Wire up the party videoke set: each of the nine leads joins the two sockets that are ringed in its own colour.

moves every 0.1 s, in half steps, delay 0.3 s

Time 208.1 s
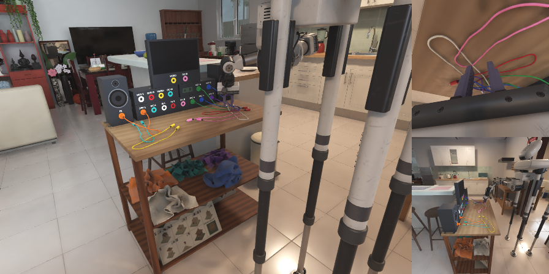C523 R525585553502594533400500503026e613512528

R455500487504460501500
R455500487506460502500
R454500489505460503500
R457502489503458502500
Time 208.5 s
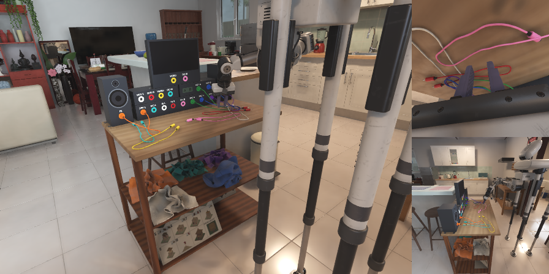C523 R516585551492593535403501475026e609511531

R455500490503458502500
R454500489505460503500e489496509
R454500489505460503500
R454500489505460503500
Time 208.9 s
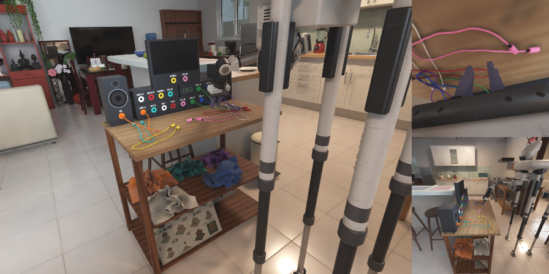C523 R507585548480592534414501449026e607511532

R454500489502460504500
R453498491502460504500
R454498492504460505500
R453500491503458507500e484498508
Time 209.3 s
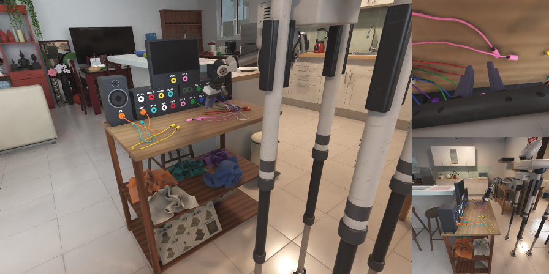C523 R499585546471590531430501429026e604511534

R454502492501458506500
R459504493502460504500
R465510494502460504500
R470516498501460506500
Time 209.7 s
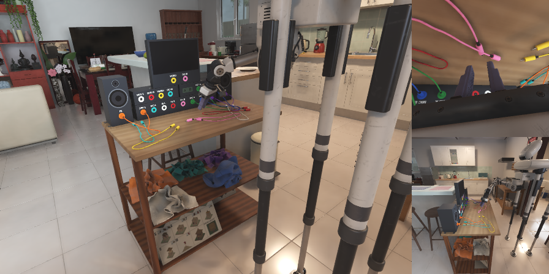C523 R488585544459589521456501410026e600512536

R474520499501460506500
R480524500501462506500
R486524500499468504500e489518505
R490522503500474503500e492516504
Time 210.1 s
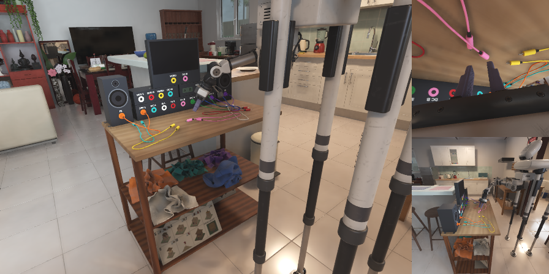C523 R481587543452587509482501402026e597513538

R493516503500480503500e495516504
R494510501500486503500
R498508499500492500500
R498504499500496500500
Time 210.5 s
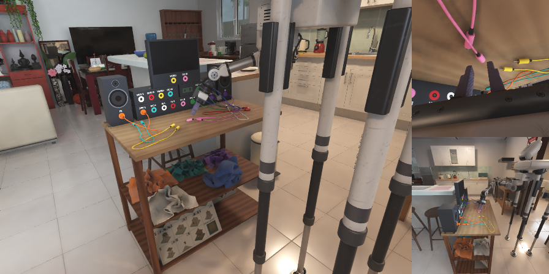C523 R478591543448586498504500400026e595517539

R500500500
hold
hold
R497504500501498496500
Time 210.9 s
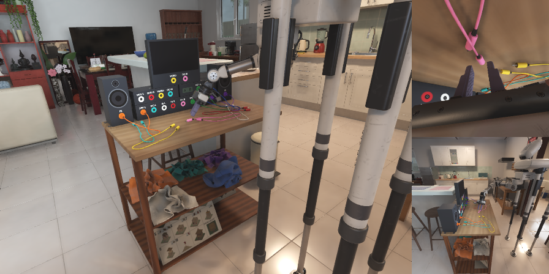C523 R477593543448585494513500401026e594519539

R494510501501494488500
R490516497502490480500
R488522496505488476500
R485526497504490481500
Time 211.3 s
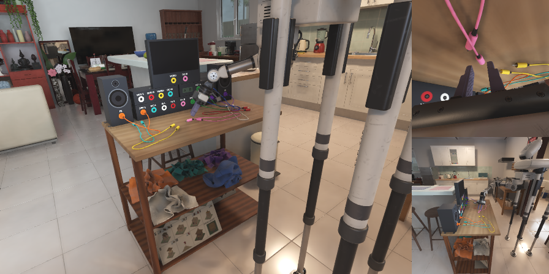C523 R477593543448585494513501401026e594519540

R487528498501496488500
R491522499501498496500
R496516499
hold
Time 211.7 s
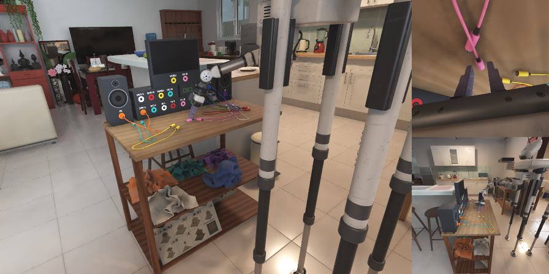C523 R474597543461592492521500402026e583517543

R498502499
hold
R500500500500500500474
hold
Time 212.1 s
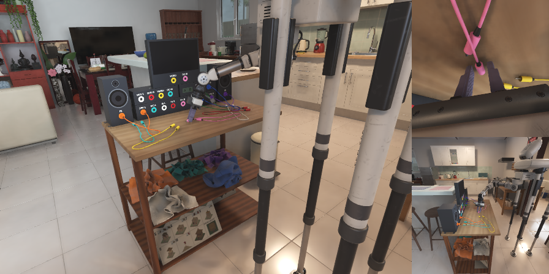C523 R473601542463593492521500402026e581518544

hold
hold
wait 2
R500498500
R502494501
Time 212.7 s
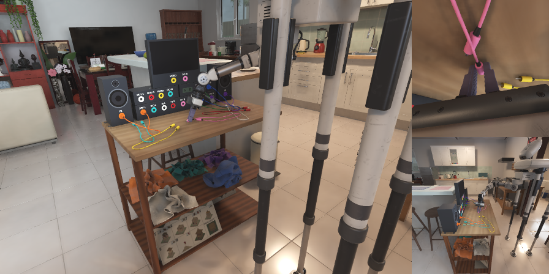C523 R473601542463593492521500402013e581518544

R505486503500504500500
R507476507500506500500
R506466512499512502500e515472496
R506456519498518503500
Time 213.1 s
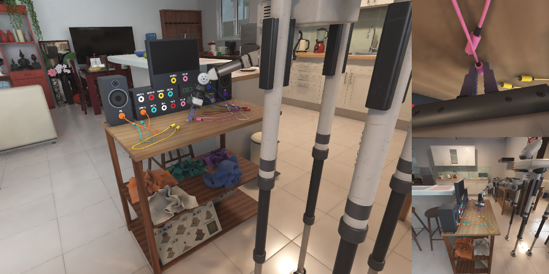C523 R473600542463593492521500402012e581518544

R505452528499526504500
R503452534499530504500
R500456542501534506500
R498464550501538506500e506472495
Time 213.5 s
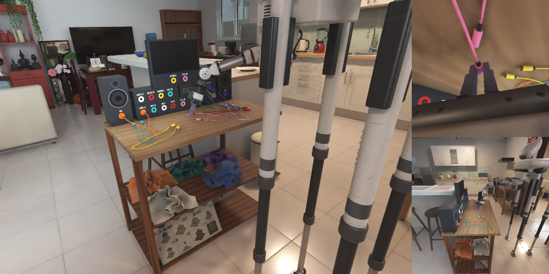C523 R475593545461592495511500401012e583514543

R497476556501540506500
R496486561501540506500
R495496565503540507500
R496502568503540507500
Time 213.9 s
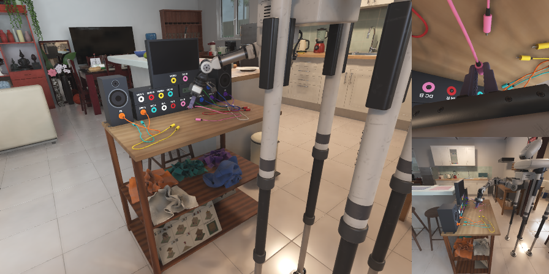C523 R475585554458591506486500401012e586509542

R492508566503540507500
R490510562504540505500e478502507
R490516555504540505500
R488518548504540505500
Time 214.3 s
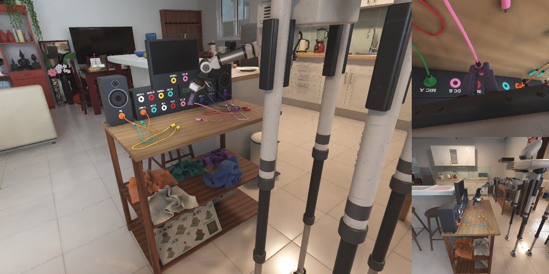C523 R474584567458589518460500409012e585508542

R485522538504538505500
R483524530505536503500
R484524523505532503500
R486522517503526502500
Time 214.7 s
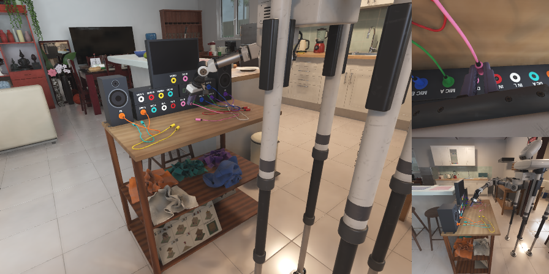C523 R471588578462587532436500423012e580510544

R489516512503520502500e475508504
R494512508502514501500e486504502
hold
R499502502500502500500
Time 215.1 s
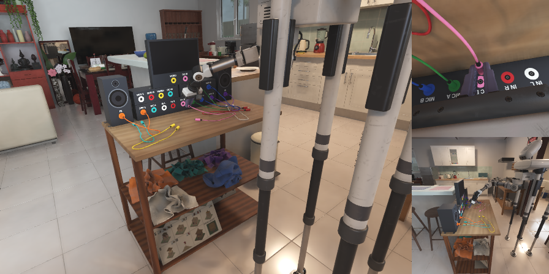C523 R468592583468585541421500438012e573515545

hold
hold
hold
hold
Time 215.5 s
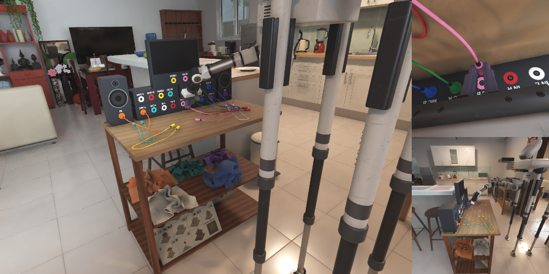C523 R467593583469585543419500442012e571516546

hold
R497498508
R493496517
R489496529
R487496535498502499500
R486496537
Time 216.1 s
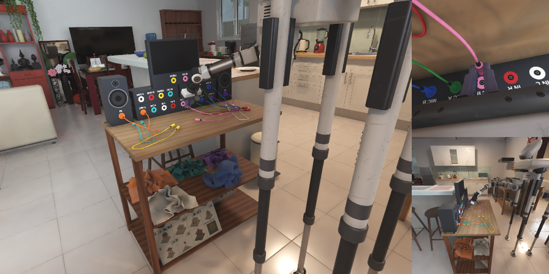C523 R467593584469585543419500442012e571516546

R485496531
R484498526502500501500e482498504
R484498523
R487498522503500502500
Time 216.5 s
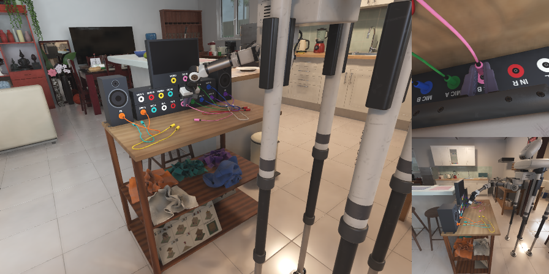C523 R465593591470585543418500443012e567517546

R488496521
R488498521505500503500
R487498518505500503500
R490498517
